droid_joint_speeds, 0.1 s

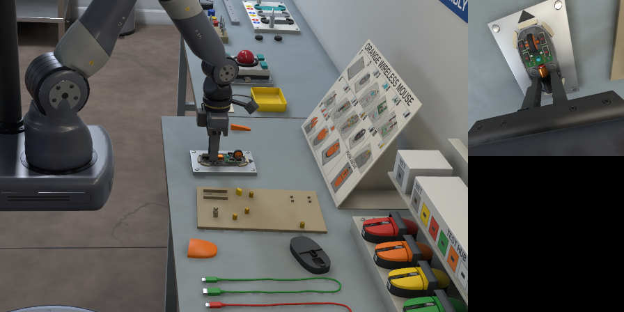R joints -19 41 105 0 34 20, 418 124 834, 0 0 -100, -1 -100 0, 19. Torso joints 503. Base. Camera 176 -1511 1697, 16 87 -46, 99 -14 8

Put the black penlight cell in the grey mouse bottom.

[0.00, 0.00, 0.00, 0.00, 0.00, 0.00, 0.75, 0.000, 0.000, 0.000, 0.00]
